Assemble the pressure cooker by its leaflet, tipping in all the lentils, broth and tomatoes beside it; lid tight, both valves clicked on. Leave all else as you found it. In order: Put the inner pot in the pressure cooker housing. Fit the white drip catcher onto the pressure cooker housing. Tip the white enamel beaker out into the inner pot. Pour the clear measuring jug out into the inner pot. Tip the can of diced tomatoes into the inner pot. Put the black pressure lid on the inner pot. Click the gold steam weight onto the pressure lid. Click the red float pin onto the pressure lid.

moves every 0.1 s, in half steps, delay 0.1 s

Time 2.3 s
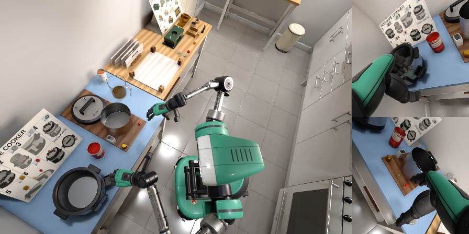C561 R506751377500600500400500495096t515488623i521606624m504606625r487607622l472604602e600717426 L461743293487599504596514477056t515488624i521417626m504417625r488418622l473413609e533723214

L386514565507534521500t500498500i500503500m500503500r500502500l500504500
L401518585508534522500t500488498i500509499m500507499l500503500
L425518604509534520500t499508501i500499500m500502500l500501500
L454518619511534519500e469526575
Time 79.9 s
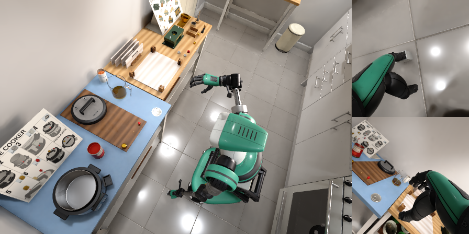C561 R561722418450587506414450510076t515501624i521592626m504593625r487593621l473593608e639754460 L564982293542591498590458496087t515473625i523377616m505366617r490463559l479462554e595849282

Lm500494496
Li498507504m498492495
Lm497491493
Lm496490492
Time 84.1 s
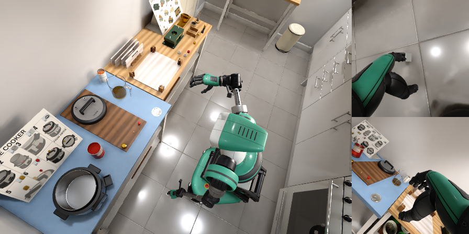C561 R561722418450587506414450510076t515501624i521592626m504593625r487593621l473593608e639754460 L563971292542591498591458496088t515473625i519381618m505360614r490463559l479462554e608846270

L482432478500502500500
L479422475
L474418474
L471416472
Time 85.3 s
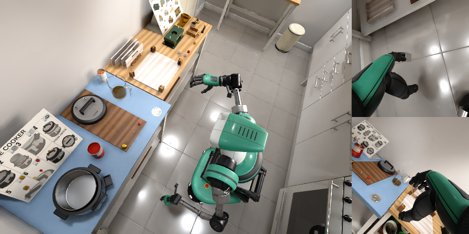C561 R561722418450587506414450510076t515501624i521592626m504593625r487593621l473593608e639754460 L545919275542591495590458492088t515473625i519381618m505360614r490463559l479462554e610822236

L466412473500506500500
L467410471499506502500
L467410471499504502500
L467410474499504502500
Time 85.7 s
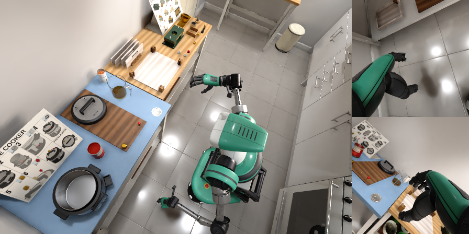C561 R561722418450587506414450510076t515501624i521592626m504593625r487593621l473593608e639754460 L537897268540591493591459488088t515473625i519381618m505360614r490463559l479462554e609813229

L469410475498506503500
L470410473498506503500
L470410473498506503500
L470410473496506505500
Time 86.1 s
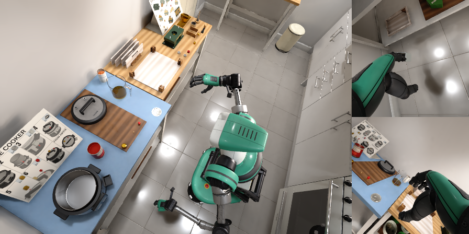C561 R561722418450587506414450510076t515501624i521592626m504593625r487593621l473593608e639754460 L531880263538592490591461486088t515473625i519381618m505360614r490463559l479462554e608807226

L472410475495506506500
L473408476495506506500
L476408476495506506500
L479408478495506506500
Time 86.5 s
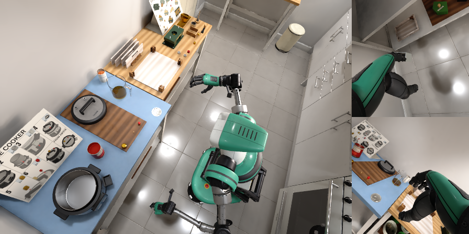C561 R561722418450587506414450510076t515501624i521592626m504593625r487593621l473593608e639754460 L524860257532594486592465483088t515473625i519381618m505360614r490463559l479462554e608805225

L479406481494506508500
L479406481494506508500e486486492
L482406483494506508500
L484406485493506509500
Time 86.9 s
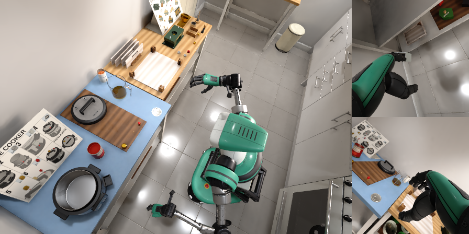C561 R561722418450587506414450510076t515501624i521592626m504593625r487593621l473593608e639755460 L519838252525595480593471479088t515473625i519381618m505360614r490463559l479462554e605802224

L486402486494504511500
L487402487493504509500
L489404488493506509500
L490404490493506509500
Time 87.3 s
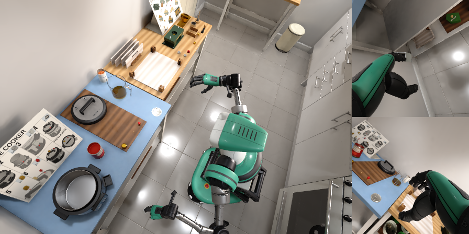C561 R561722418450587506414450510076t515501624i521592626m504593625r487593621l473593608e639754460 L516819250517595474595477477088t515473625i519381618m505360614r490463559l479462554e599801224

L492406491493504509500e467474494
L493412492493504509500
L495424493493504509500
L494436495494504508500
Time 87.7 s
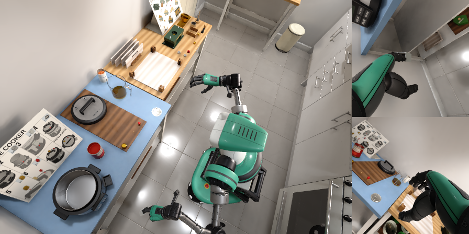C561 R561722418450587506414450510076t515501624i521592626m504593625r487593621l473593608e639754460 L514800247509595469595483475088t515473625i519381618m505360614r490463559l479462554e592796223

L495452496496502505500
L498466496498500503500
L500482497
hold
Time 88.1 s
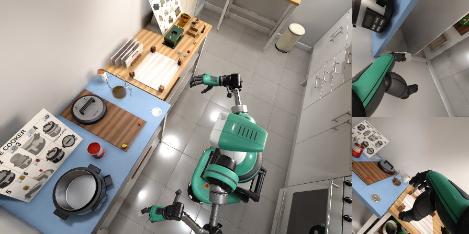C561 R561722418450587506414450510076t515501624i521592626m504593625r487593621l473593608e639754460 L513790246505594466596485474088t515473625i519381618m505360614r490463559l479462554e588794223

hold
hold
R503494500 L500494500
R505480497502500501500e485492496 L503482500500500503500e496496502
R508462496e481482492 L504466498e495486503
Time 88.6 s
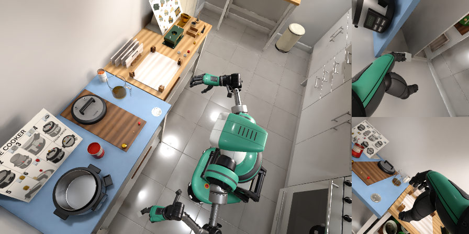C561 R561720418450586507414450510076t515501624i521592626m504593625r487593621l473593608e638754460 L513789246505594466596486474088t515473625i519381618m505360614r490463559l479462554e588794223

R509448495500500503500e486468489 L504452498e492470504
R507442498e492460488 L504444498502500501500e493458502
R503446500e496458486 L503444500e494454501
R499456502e502460488 L500454500e498456499
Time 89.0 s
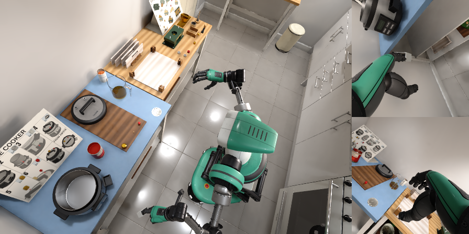C561 R563706417449586507415449510076t515501624i521592626m504593625r487593621l473593608e635745457 L514776246504594467596487474088t515473625i519381618m505360614r490463559l479462554e586785224

R497464500e505466491 L498464499e503460500
R498464499e506466492 L500464500e506460499
R501462498e509464492 L500462500e506458499
R500462500e507466491 L500460500e503458500
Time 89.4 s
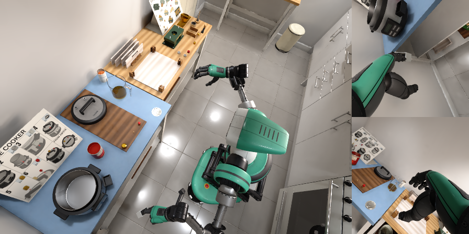C561 R563699417449586507415449510076t515501624i521592626m504593625r487593621l473593608e637737455 L514769246504594467596487474088t515473625i519381618m505360614r490463559l479462554e587776223

R498462503e505466491 L500462500e503458500
R496468502e505470491 L499466502e504462501
R496470502498500499500e503472490 L499468502498500499500e503462502
R496472502e505474491 L499470502e505464504
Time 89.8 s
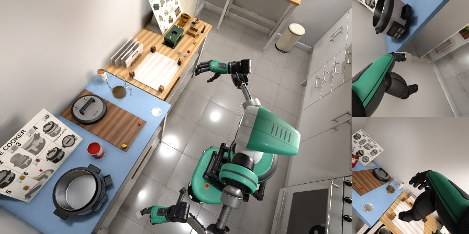C561 R562691417450586506414449510076t515501624i521592626m504593625r487593621l473593608e637731453 L513760246504594467596486474088t515473625i519381618m505360614r490463559l479462554e587767224

R495484503e502484491 L499482502e503476505
R495498503e495500493 L497496500498500499500e499496507
hold
hold
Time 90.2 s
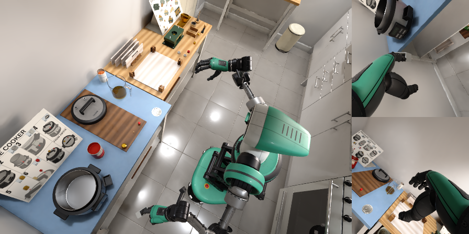C561 R561691418450586506414450510076t515501624i521592626m504593625r487593621l473593608e638730452 L513759246505594466596485474088t515473625i519381618m505360614r490463559l479462554e587764225

R500496500500500500500
Li501505503
hold
hold
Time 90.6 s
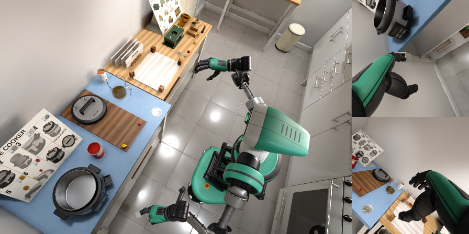C561 R561691418450586506414450510076t515501624i521592626m504593625r487593621l473593608e637730452 L513759246505594466596485474088t515473625i518381618m505360614r490463559l479462554e587764225

hold
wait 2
B502499499
B504498497
B506498497
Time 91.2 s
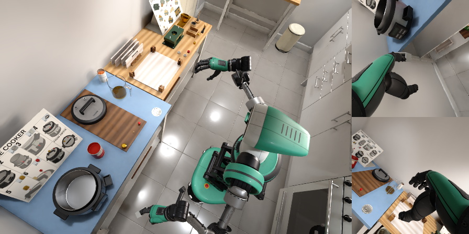C561 R561690419450586506414450510076t515501624i521592626m504593625r487593621l473593608e637730453 L512759247505594466595486474088t515473625i518381618m505360614r490463559l479462554e586764226

B507498496
Li502505503 B508498495
B508497495
B509497495
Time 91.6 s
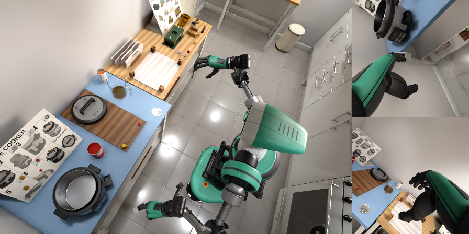C561 R559690423450586507414450511076t515501624i521592626m504593625r487593621l473593608e636730455 L508759252504594466595485472088t515473625i518381618m505360614r490463559l479462554e583764229

L502498501 B510497495
B510497494
B510496494
B509497495
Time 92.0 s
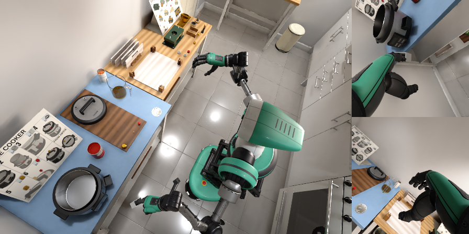C561 R558690428450586508415450513076t515501624i521592626m504593625r487593621l473593608e635730459 L504759259504594466595485471088t515473625i518381618m505360614r490463559l479462554e578764234

Lm497495496 B508497495
B507497495
B507498496
B505499497
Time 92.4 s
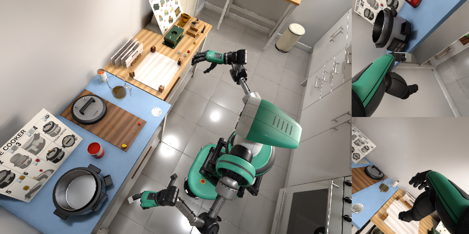C561 R557690432450586508415450514076t515501624i521592626m504593625r487593621l473593608e635730462 L501759263503594466594486470088t515473625i519381618m505360614r490463559l479462554e574764237

Li502504503 B504499498
hold
hold
B501499499
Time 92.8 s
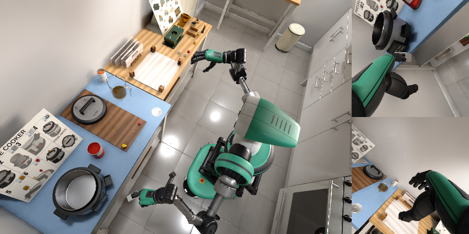C561 R556690432450586509415450514076t515501624i521592626m504593625r487593621l473593608e635730462 L500759264503594466594485469087t515473625i518381618m505361614r490463559l479462554e573764238

Lm497494495 B503499498
B504498498
B506498497
B507498496
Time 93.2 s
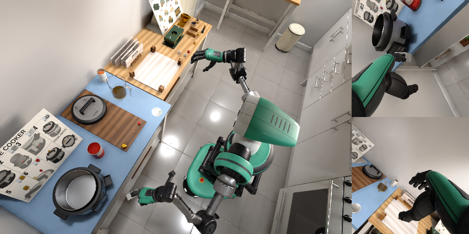C561 R556690435450586509415450515076t515501624i521592626m504593625r487593621l473593608e634730464 L498759267503594466594486469088t515473625i518381618m505360614r490463559l479462554e571764240

Lm496494495 B508498495
B508497495
B509496495
B510496495
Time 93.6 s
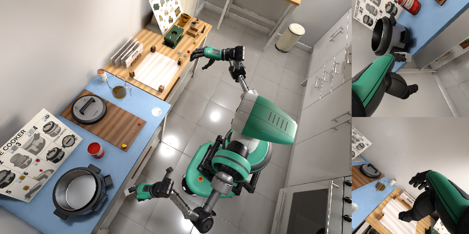C561 R555690439451586510415450516076t515501624i521592626m504593625r487593621l473593608e634730467 L495759271503594466593486467088t515473625i518381618m505360614r490463559l479462554e567764244

B510497494
B509497494
B509497495
Lm496495495 B509497496
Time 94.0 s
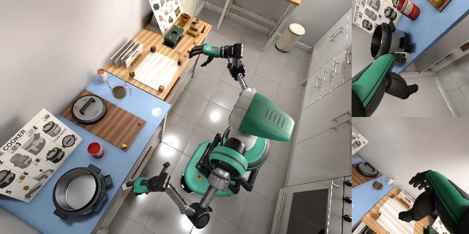C561 R554690444451586511415450518076t515501624i521592626m504593625r487593621l473593608e633730471 L491759278502594466593486466088t515473625i518381618m505360614r490463559l479462554e563764249

B508498496
B506498496
Li502503502m497493495 B505498497
Lm497493494 B503499498
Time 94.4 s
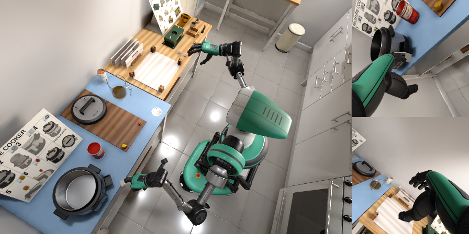C561 R553690447451586511416450518076t515501624i521592626m504593625r487593621l473593608e632730473 L488759281502594466592486465088t515473625i519381618m505360614r490463559l479462554e560764252

Lm497494495
Li502504503m497496496 B501500499
B502499499
B503499499
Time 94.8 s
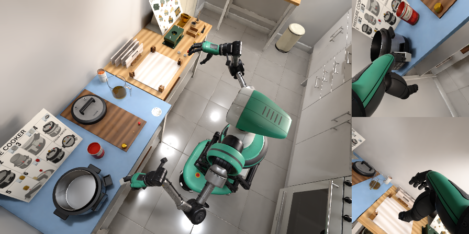C561 R553690447451586511416450519076t515501624i521592626m504593625r487593621l473593608e632729474 L488759282501594466592486464088t515473625i519381618m505360613r490463559l479462554e559764253

Lm497495496 B504498498
B506498496
B507498496
R500500500 Lm497496497 B508497496
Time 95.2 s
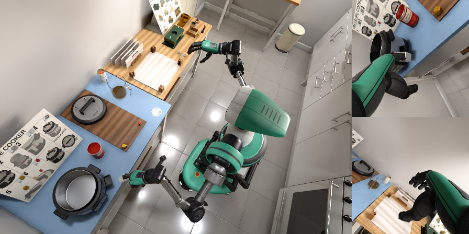C561 R552690451451586512416450520076t515501624i521592626m504593625r487593621l473593608e632729476 L485759286501594466592486464088t515473625i519380617m504359613r490463559l479462554e557764256

B509497495
B509497494
B509497494
Lm498496496 B510496495
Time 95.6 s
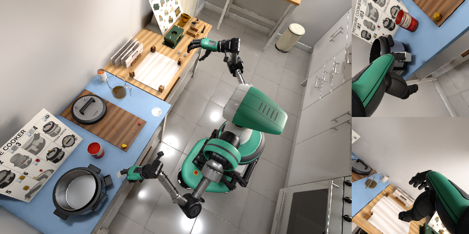C561 R552690455451586512416450521076t515501624i521592626m504593625r487593621l473593608e632730479 L482759291501594466591486462088t515473625i519380617m504359613r490463559l479462554e553764260

B510497495
B509497495
B508497495
B507497496
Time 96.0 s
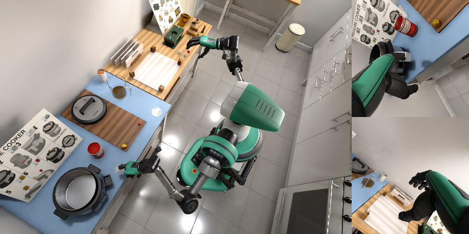C561 R550691460451586513416450522076t515501624i521592626m504593625r487593621l473593608e631730483 L479759297500594466591485461088t515473625i519381617m504360613r490463559l479462554e549764265

B506498496
Lm498495496 B505499497
B503499498
hold
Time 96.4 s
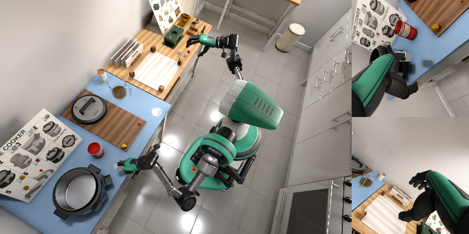C561 R550691462452586514417450523076t515501624i521592626m504593625r487593621l473593608e631730484 L477759301500594466590485460088t515473625i519380617m504359613r490463559l479462554e547764267

Li502505503 B501500499
Lm498496496 B502500499
Li501506503 B503499498
Li501506503m497496496 B505498498
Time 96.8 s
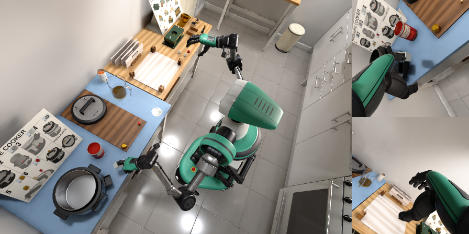C561 R550690463452586514417450523076t515501624i521592626m504593625r487593621l473593608e631730485 L476759302500594466590486460088t515473625i519381618m505360613r490463559l479462554e546764268

Li501504502m497494495 B506498497
B507497496
Li501505503 B508497495
Lm498496496 B509497495
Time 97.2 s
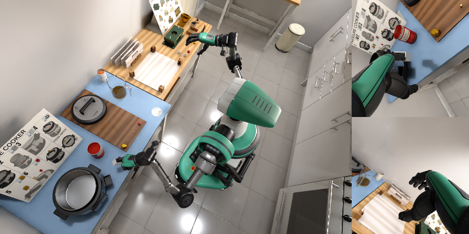C561 R550690467452586514417450524076t515501624i521592626m504593625r487593621l473593608e631730488 L474759306499594466590486459089t515473625i519380617m505359613r490463559l479462554e543764272

B509497494
B510497494
Li502505503m497494495 B510497495
B509497495
